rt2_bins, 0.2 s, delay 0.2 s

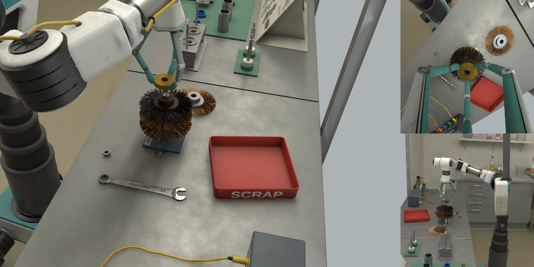R 460 28 188, 0 0 -100, 91 41 0, 44, tips 0 -28 199, 24 15 199, -25 15 200. Base. Camera 764 -742 767, -19 72 -67, 95 32 7

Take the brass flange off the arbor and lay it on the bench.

0 98 152 127 128 128 128 213 128 128 128 128 128 128 128 128 128 128 128 128
